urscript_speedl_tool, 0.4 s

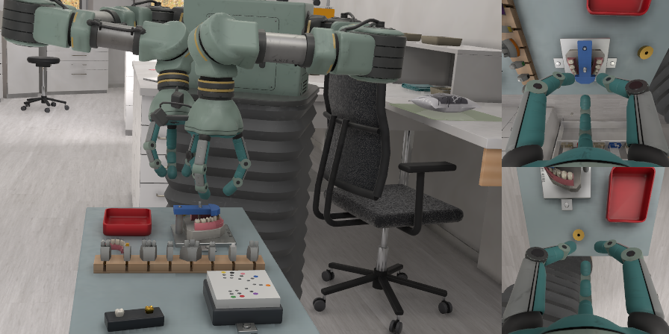R -127 300 1243, 7 94 -32, -94 17 30, 33, tips 0 -24 147, 21 12 147, -21 13 147. L -48 292 1103, 0 100 -1, -65 1 76, 38, tips 0 28 147, 23 -13 147, -23 -13 147. Base. Camera 381, 1 22 97, 100 -6 0

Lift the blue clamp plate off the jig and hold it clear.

speedl(in_tool([0.000, -0.003, 0.001, -0.01, 0.00, 0.06]), a=5) # right
rq_move(199) # right
set_thumb([0.000, 0.004, 0.000]) # right
set_index([-0.005, -0.003, 0.000]) # right
set_middle([0.006, -0.002, -0.001]) # right
speedl(in_tool([0.000, -0.003, 0.003, 0.00, 0.00, 0.00]), a=5) # left
rq_move(186) # left
set_thumb([0.000, 0.000, 0.000]) # left
set_index([0.000, 0.000, 0.000]) # left
set_middle([0.000, 0.000, 0.000]) # left
set_base([0.000, 0.000, 0.000])
